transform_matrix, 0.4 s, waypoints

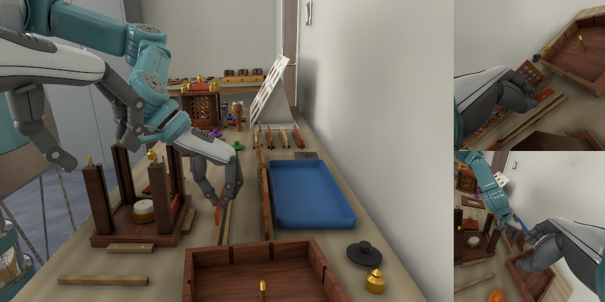R 423 -206 1058, 2 36 -93, 74 62 26, 47, tips 15 16 124, 24 78 126, 6 78 126. L 529 -24 890, 10 0 -100, -100 0 -10, 1, tips 15 -37 124, 24 -53 126, 7 -54 125. Base. Camera 590 -494 1153, -9 94 -34, 100 8 -5
right matrix: -0.673 0.739 0.024 0.423 0.696 0.622 0.359 -0.206 0.251 0.258 -0.933 1.058; gripper: 0.047; thumb: 0.015 0.016 0.124; index: 0.024 0.078 0.126; middle: 0.006 0.078 0.126
left matrix: 0.003 -0.995 0.096 0.529 -1.000 -0.002 0.004 -0.024 -0.004 -0.096 -0.995 0.890; gripper: 0.001; thumb: 0.015 -0.037 0.124; index: 0.024 -0.053 0.126; middle: 0.007 -0.054 0.125
base: 0.000 0.000 0.000

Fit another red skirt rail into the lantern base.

right matrix: -0.673 0.739 0.024 0.422 0.696 0.622 0.359 -0.206 0.251 0.258 -0.933 1.059; index: 0.024 0.079 0.126
left matrix: -0.422 -0.903 0.084 0.483 -0.906 0.419 -0.054 0.000 0.014 -0.099 -0.995 0.990; gripper: 0.000; thumb: 0.017 -0.050 0.119; index: 0.022 -0.045 0.123; middle: 0.006 -0.048 0.123
